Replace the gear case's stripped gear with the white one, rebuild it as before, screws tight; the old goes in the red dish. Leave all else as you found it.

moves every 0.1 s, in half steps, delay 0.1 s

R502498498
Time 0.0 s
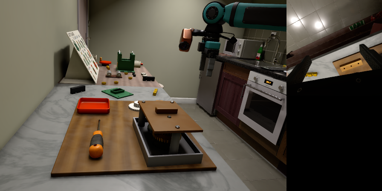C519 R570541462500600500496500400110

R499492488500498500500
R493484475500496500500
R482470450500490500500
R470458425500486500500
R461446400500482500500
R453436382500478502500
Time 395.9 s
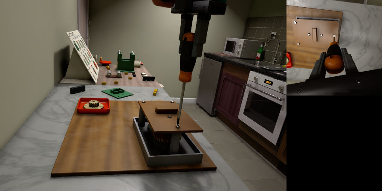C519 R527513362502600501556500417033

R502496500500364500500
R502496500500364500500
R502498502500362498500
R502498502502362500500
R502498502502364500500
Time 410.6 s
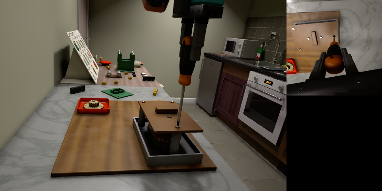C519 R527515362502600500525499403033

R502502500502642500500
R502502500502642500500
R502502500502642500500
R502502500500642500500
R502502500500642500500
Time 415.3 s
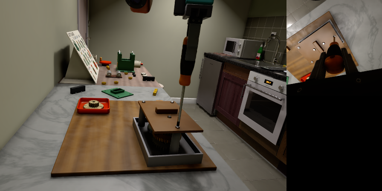C519 R527515362502600498477499403033

R502504500502638498500
R502504500502632498500
R500504500502594498500
R502504500502552500500
hold
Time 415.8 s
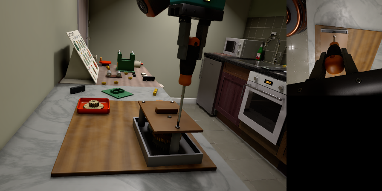C519 R527515362500600497411499455033

hold
hold
hold
R502492502500496500507
R500478502502494500500
R491456507504500500500
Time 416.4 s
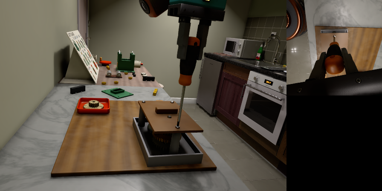C519 R527515362500600497409499458033

R477440515506510501500
R448450538504516502500
R418470561502518502500
R398488580502518500500
R389500585506516501500
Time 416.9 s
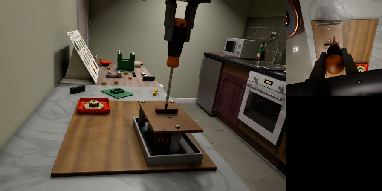C519 R517506369499600500406499465033

R384512577517516504500
R379524566529514507500
R375538554539514510500
R376550546545514511500
R395562532545512511500
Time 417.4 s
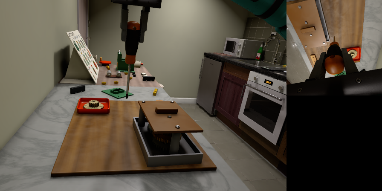C519 R491511384497599517403501476033

R420574519542508512500
R448582506535504510500
R469588495531502509500
R483592488527500505500
R488594485525500505500
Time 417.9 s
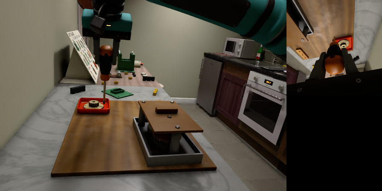C519 R476528387492590543402500482033

R492594483523500506500
R494592479521500504500
R500582466514500502500
R505572453
R512566444
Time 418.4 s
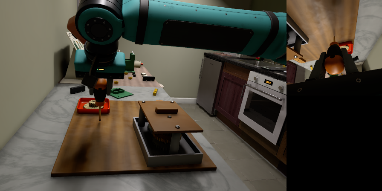C519 R474548382490582556402500482034

R514568444
R512572446
R511574453
R510578459
R508580467
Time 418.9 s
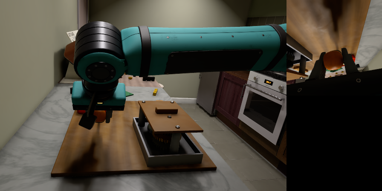C519 R476563370489582557402500481034

R508574477
R506564483
R505548489
R503534494
R502518498
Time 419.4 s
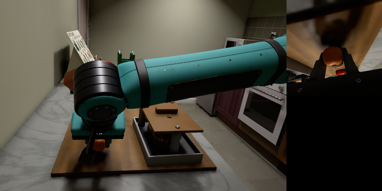C519 R477578366489582556402500482034

hold
hold
R502498502
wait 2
R502498502500500500516
hold
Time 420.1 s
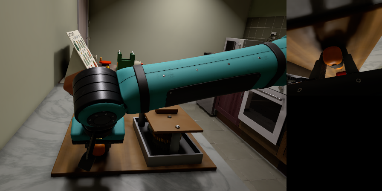C519 R477579365489582556402500482033

hold
hold
hold
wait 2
R502482500
R504466496
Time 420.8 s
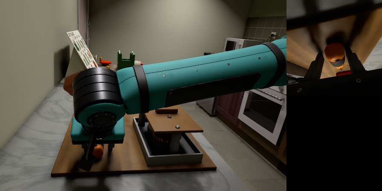C519 R477580366489582556402500482049

R505440491498500500500
R505420487494500499500
R506402481482500498500
R506392477469502495500
R507394475459502494500
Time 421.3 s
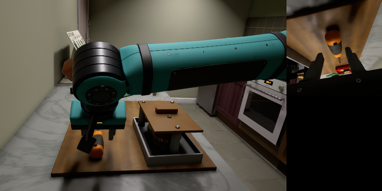C519 R478568363490584554402500482049

R507402475457504493500
R506422477461502494500
R504442483471502495500
R505466491
R504482496492500499500
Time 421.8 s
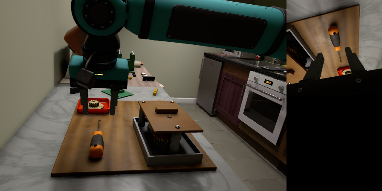C519 R479549358495596529401500483049

hold
hold
hold
hold
hold
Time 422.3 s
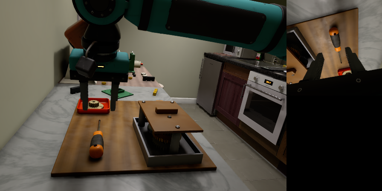C519 R479547357495597525401500483049

R502498502
hold
hold
hold
hold
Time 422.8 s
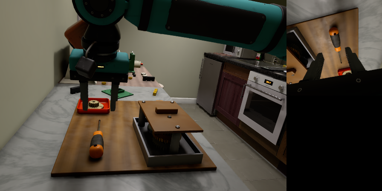C519 R479547358495597525401500483049

done
